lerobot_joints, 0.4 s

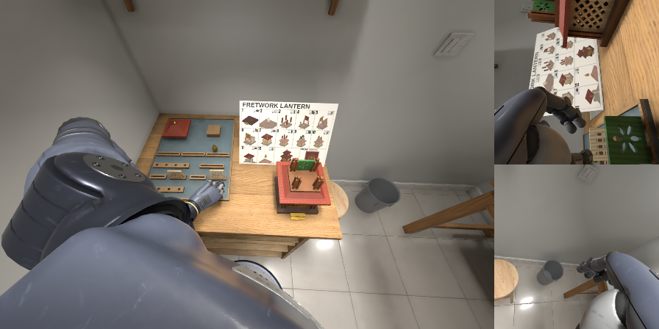R joints -20 132 28 111 101 -50 46, 530 -290 531, 0 0 -100, 100 0 0, 96, tips 15 -12 123, 21 106 124, 4 106 125, -13 107 122, -28 104 102. L joints 29 68 -116 121 -59 -85 80, 295 340 112, 53 53 -66, -82 53 -23, 28, tips 15 -26 125, 24 -69 125, 6 -69 125, -10 -40 66, -22 -39 59. Torso joints 898. Base. Head 35 56. Camera 108 41 767, 46 32 -83, 58 -82 0
{"right_j1.pos": -19.7, "right_j2.pos": 131.9, "right_j3.pos": 27.6, "right_j4.pos": 110.8, "right_j5.pos": 101.1, "right_j6.pos": -49.8, "right_j7.pos": 46.4, "right_grip.pos": 100, "right_thumb_x.pos": 14.9, "right_thumb_y.pos": -12.1, "right_thumb_z.pos": 123.1, "right_index_x.pos": 21.1, "right_index_y.pos": 105.7, "right_index_z.pos": 124.2, "right_middle_x.pos": 4.0, "right_middle_y.pos": 106.3, "right_middle_z.pos": 125.3, "right_ring_x.pos": -12.5, "right_ring_y.pos": 106.7, "right_ring_z.pos": 121.6, "right_little_x.pos": -28.1, "right_little_y.pos": 104.4, "right_little_z.pos": 102.2, "left_j1.pos": 29.2, "left_j2.pos": 68.1, "left_j3.pos": -116.5, "left_j4.pos": 120.8, "left_j5.pos": -59.1, "left_j6.pos": -84.7, "left_j7.pos": 80.3, "left_grip.pos": 29, "left_thumb_x.pos": 14.8, "left_thumb_y.pos": -25.9, "left_thumb_z.pos": 124.7, "left_index_x.pos": 23.7, "left_index_y.pos": -68.5, "left_index_z.pos": 125.4, "left_middle_x.pos": 6.4, "left_middle_y.pos": -69.1, "left_middle_z.pos": 125.3, "left_ring_x.pos": -9.5, "left_ring_y.pos": -40.0, "left_ring_z.pos": 66.0, "left_little_x.pos": -21.7, "left_little_y.pos": -39.1, "left_little_z.pos": 59.1, "t1.pos": 897.8, "forward.pos": 0.0, "left.pos": 0.0, "turn_left.pos": 0.0, "pan.pos": 35.1, "tilt.pos": 56.0}

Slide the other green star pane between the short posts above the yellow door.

{"right_j1.pos": -19.7, "right_j2.pos": 131.9, "right_j3.pos": 27.6, "right_j4.pos": 110.8, "right_j5.pos": 101.1, "right_j6.pos": -49.8, "right_j7.pos": 46.4, "right_grip.pos": 100, "right_thumb_x.pos": 14.9, "right_thumb_y.pos": -12.0, "right_thumb_z.pos": 123.1, "right_index_x.pos": 21.1, "right_index_y.pos": 105.6, "right_index_z.pos": 124.3, "right_middle_x.pos": 3.9, "right_middle_y.pos": 106.3, "right_middle_z.pos": 125.3, "right_ring_x.pos": -12.6, "right_ring_y.pos": 106.7, "right_ring_z.pos": 121.6, "right_little_x.pos": -28.2, "right_little_y.pos": 104.3, "right_little_z.pos": 102.2, "left_j1.pos": 28.6, "left_j2.pos": 69.2, "left_j3.pos": -112.5, "left_j4.pos": 124.0, "left_j5.pos": -51.6, "left_j6.pos": -84.8, "left_j7.pos": 90.4, "left_grip.pos": 20, "left_thumb_x.pos": 15.3, "left_thumb_y.pos": -28.3, "left_thumb_z.pos": 124.0, "left_index_x.pos": 24.1, "left_index_y.pos": -67.2, "left_index_z.pos": 125.5, "left_middle_x.pos": 6.4, "left_middle_y.pos": -67.0, "left_middle_z.pos": 125.3, "left_ring_x.pos": -9.8, "left_ring_y.pos": -40.0, "left_ring_z.pos": 66.1, "left_little_x.pos": -21.2, "left_little_y.pos": -39.1, "left_little_z.pos": 58.8, "t1.pos": 897.8, "forward.pos": 0.0, "left.pos": 0.0, "turn_left.pos": 0.0, "pan.pos": 35.0, "tilt.pos": 56.0}
